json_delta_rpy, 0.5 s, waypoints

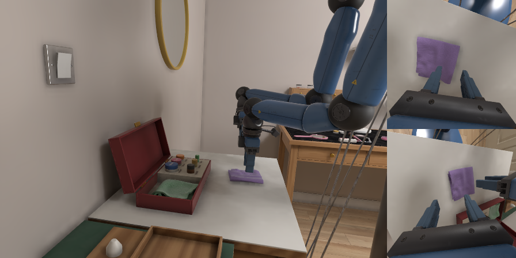R 398 -260 119, -7 48 -87, -13 87 48, 60. L 372 -87 69, 1 -8 -100, -14 99 -9, 46. Base. Camera 388 845 404, 21 -96 -21, -98 -22 3

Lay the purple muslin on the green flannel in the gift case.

{"right": {"position": {"x": -0.3, "y": 0.2, "z": -0.2}}, "left": {"position": {"x": 5.1, "y": -3.4, "z": -55.0}, "rotation": {"roll": 0.0, "pitch": 0.1, "yaw": -1.7}}, "base": {"forward": 0.0, "left": -0.1, "turn_left": 0.0}}
